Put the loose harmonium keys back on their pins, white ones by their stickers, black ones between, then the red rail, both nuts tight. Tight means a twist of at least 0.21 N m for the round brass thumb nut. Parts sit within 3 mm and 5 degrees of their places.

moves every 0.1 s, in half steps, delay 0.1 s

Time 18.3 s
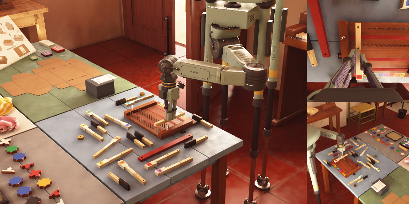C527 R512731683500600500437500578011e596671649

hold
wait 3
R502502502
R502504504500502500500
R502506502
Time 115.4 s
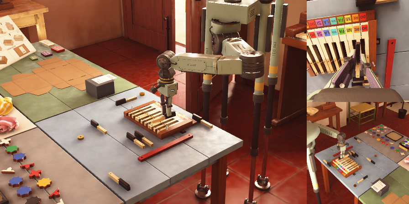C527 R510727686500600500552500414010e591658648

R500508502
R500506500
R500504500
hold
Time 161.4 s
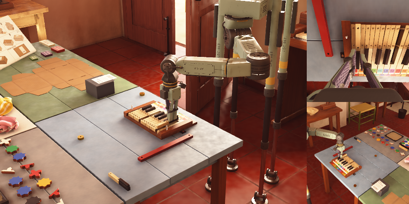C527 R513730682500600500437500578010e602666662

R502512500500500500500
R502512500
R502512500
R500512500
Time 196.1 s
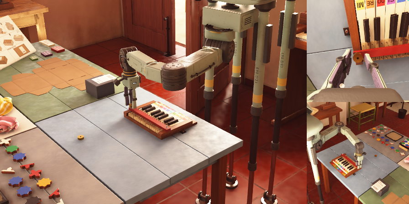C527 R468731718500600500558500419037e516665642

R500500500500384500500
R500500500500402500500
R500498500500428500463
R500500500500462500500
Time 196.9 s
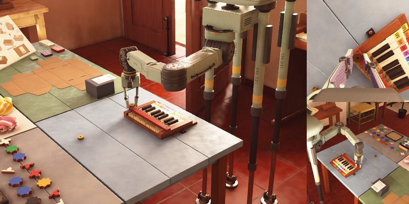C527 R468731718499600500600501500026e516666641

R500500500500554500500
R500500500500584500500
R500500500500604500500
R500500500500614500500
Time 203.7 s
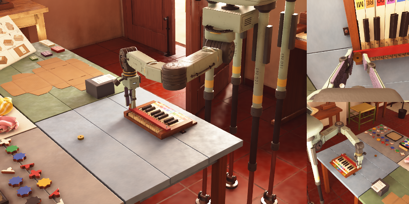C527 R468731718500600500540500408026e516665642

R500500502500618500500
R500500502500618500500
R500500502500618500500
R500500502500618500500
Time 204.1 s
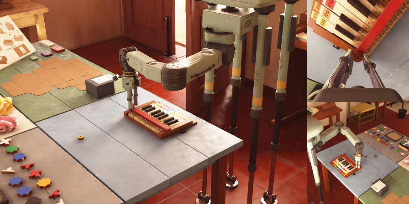C527 R468732718500600500459500409026e516665642

R502500502500616500500
R502500502500616500500
R502500502500618500500
R502500502500618500500
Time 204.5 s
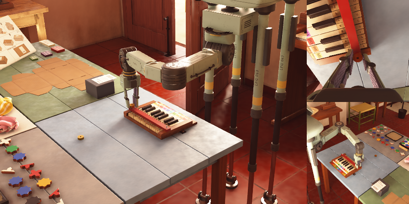C527 R468732718500600500405500469026e516665642

R502500502500616500500
R502500500500618500500
R502502500500616500500
R502502500500618500500
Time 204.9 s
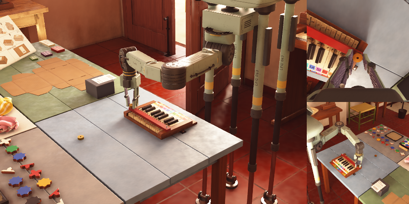C527 R468732718500600500413500549026e516665642

R502502500500614500500
R502502500500618500500
R502502500500616500500
R500502500500616500500
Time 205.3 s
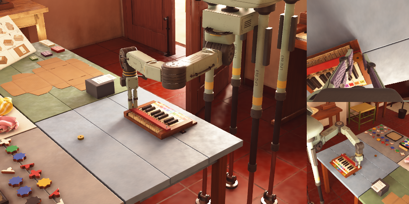C527 R468732718500600500478500598026e516664642

R500502500500612500500
R500502500500596500500
R500502500500570500511
R500502500500514500500
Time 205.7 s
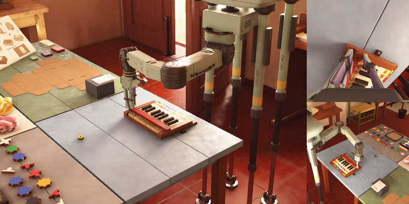C527 R468732718500600500553500585026e516664642

R500500500500462500500
R500498500500420500500
R500500500500396500500
R500500500500386500500e498504500
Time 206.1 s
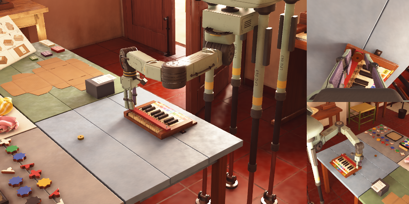C527 R468732718500600500539500592037e516664642

R500500500500384500500
R500500500500384500500
R500502500500382500500
R500500500500384500500
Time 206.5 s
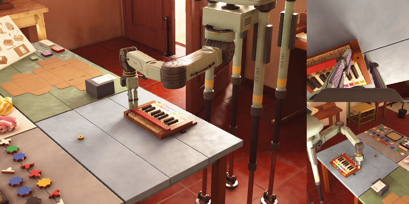C527 R468732718500600500458500591037e516664642

R500500500500382500500e502506500
R500500500500386500500
R500498500500384500500
R500496500500384500500e500500498
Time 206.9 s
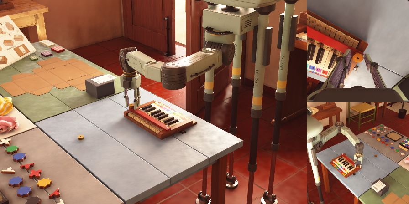C527 R468732718500600500405500531037e516665642

R500502500500384500500
R500502500500384500500
R500502500500382500500
R500498500500384500500e502504500
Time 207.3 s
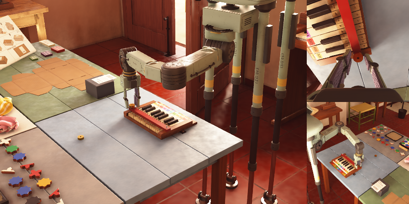C527 R468732718500600500413500451037e516665642

R500500500500384500500
R500500500500384500500e500506500
R500498500500382500500
R500502500500384500500
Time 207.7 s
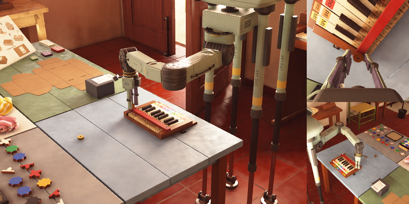C527 R468732718500600500478500402037e516665642

R500502500500384500500
R500498500500384500500e500506500
R500498500500384500500
R500500500500382500500
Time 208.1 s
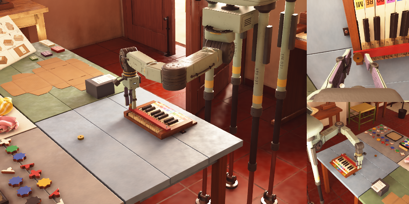C527 R468732718500600500556501417037e516666642

R500500500500386500500
R500502500500404498500
R500500500500426498463e498506500
R500500500500460500500
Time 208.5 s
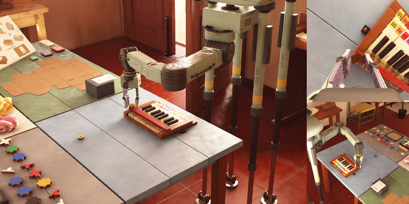C527 R468732718500600500598500481037e516666642

hold
hold
hold
R500500500500526500500
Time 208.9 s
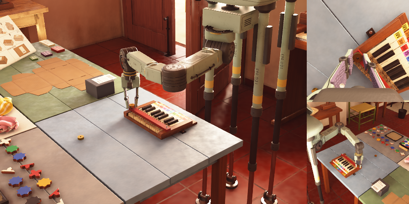C527 R468732718500600500600500499026e516667642

R500500500500556500500
R500500500500586500500
R500500500500604500500
R500500500500614500500
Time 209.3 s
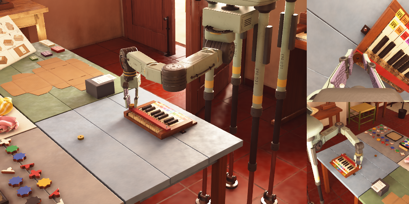C527 R468732718500600500594500465026e516666642

R500500500500614500500
R500500500500616500500
R500500500500616500500e498504500
R500500500500618500500
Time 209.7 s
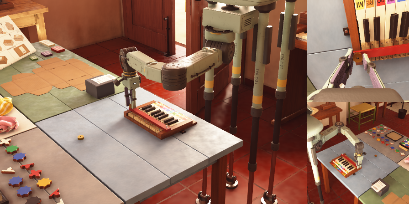C527 R468732718500600500540500408026e516665642

R500500502500614500500
R500500502500618500500
R500502502500618500500
R500502502500620500500
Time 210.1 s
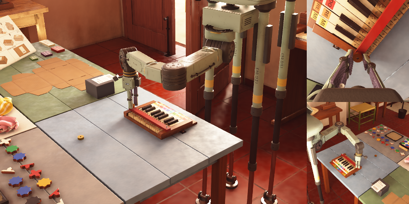C527 R468732718500600500459500409026e516665642

R500502502500616500500e500502500
R500502502500618500500
R500502502500618500500
R500502502500618500500
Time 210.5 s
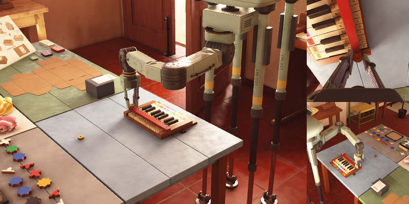C527 R468732718500600500405500469026e516665642

R500502502500618500500
R502502502500618500500
R502502502500616500500
R502502502500616500500
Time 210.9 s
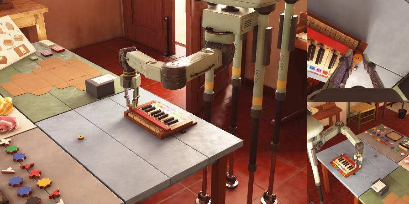C527 R468732718500600500413500550026e516664642

R502502502500616500500
R502502502500616500500
R502502500500618500500
R502502500500616498500
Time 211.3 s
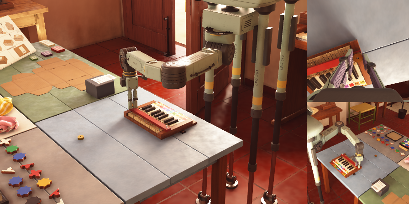C527 R468732718500600500479500598026e516664642

R502502500500614498500
R502502500500596500500
R502502500500568500511
R502502500500516500500
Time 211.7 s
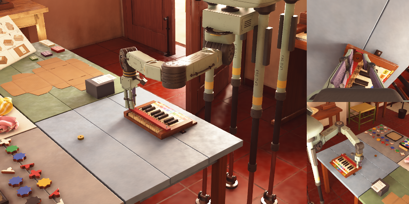C527 R468732718500600500553500585026e516664642

R500500500500462500500
R500498500500422500500
R500500500500396500500e498504500
R500500500500384500500
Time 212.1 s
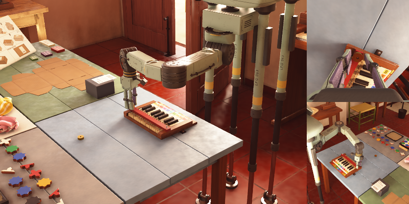C527 R468732718500600500540500592037e516663642

R498500500500384500500
R500502500500384500500
R500500500500384500500
R500500500500384500500
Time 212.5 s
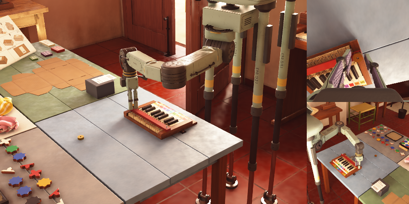C527 R468732718500600500459500591037e516664642

R500500500500382500500e500508500
R500500500500384500500
R500500500500382500500
R500498500500384500500
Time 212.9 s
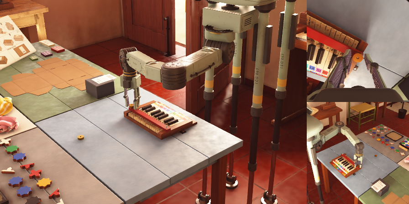C527 R468732718500600500405500531037e516665642

R500500500500384500500
R500500500500382500500e502506498
R500500500500384500500
R500500500500382500500
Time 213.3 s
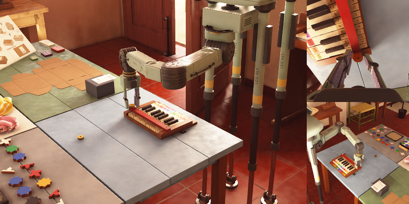C527 R468732718500600500412500452037e516665642

R500500500500384500500
R500498500500382500500
R500498500500382500500e500506500
R500500500500384500500
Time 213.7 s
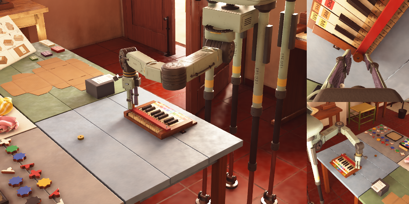C527 R468732718500600500477500403037e516665642

R500500500500384500500
R500500500500382500500
R500500500500384500500
R500500500500384500500
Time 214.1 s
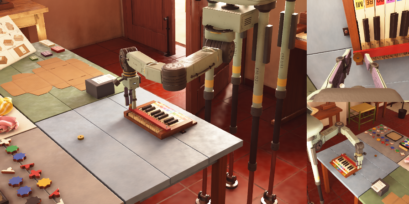C527 R468732718500600500556500417037e516666642

R500500500500386500500e500508500
R500500500500404500500
R500500500500430500463
R500500500500460498500
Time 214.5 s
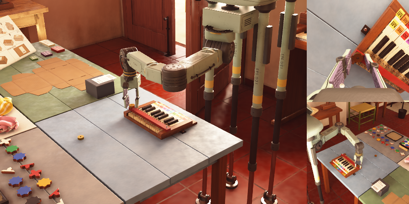C527 R468732718499600500598501480037e516667641

hold
hold
hold
hold
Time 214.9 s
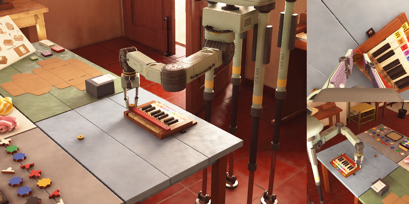C527 R468732718500600500600500498027e516667642

hold
R500500500500526500500
R500500500500554500500
R500500500500584500500
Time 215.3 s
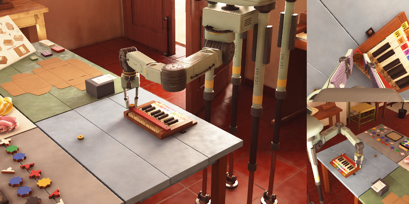C527 R468732718500600500600500492026e516667642

R500500500500604500500
R500500500500614500500
R500500500500616500500
R500500500500616500500
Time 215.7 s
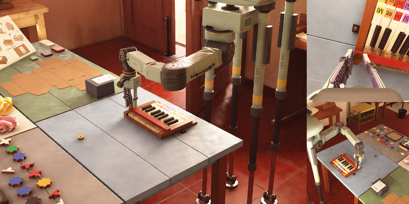C527 R468732718500600500572500431026e516665642

R500500500500618500500e502504500
R500500500500616500500
R500500500500614500500
R500500500500616500500
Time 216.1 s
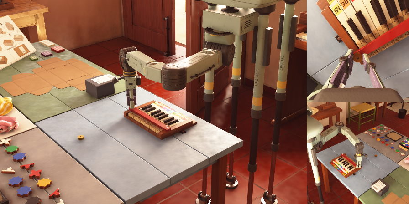C527 R468732718500600500497500400026e516666642

R500500500500616500500
R500500502502616500500
R500500502500618500500
R500500502500618500500
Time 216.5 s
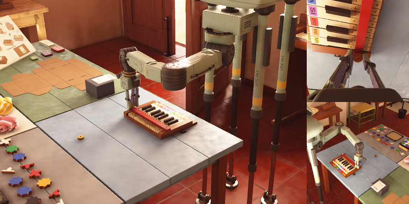C527 R468732718500600500425500434026e516665642

R500500502500614500500
R500500502500618500500
R500500502500616500500
R500500502500618498500
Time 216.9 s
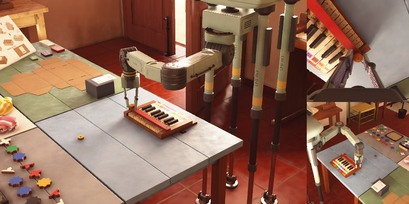C527 R468732718500600500401500511026e516665642

R502500502500616498500
R502500502500616500500
R502500502500616500500
R502500500500618498500
